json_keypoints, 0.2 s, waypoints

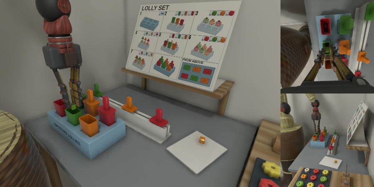R 350 30 140, 0 0 -100, 99 -12 0, 16. Camera 74 -431 394, 75 51 -42, 57 -82 1
{"arm": {"points": [349.8, 30.4, 259.7, 332.0, 32.0, 139.6, 368.2, 27.8, 139.7]}}

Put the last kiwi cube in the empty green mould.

{"arm": {"points": [349.3, 30.5, 256.5, 331.7, 32.0, 136.4, 367.5, 27.8, 136.5]}}
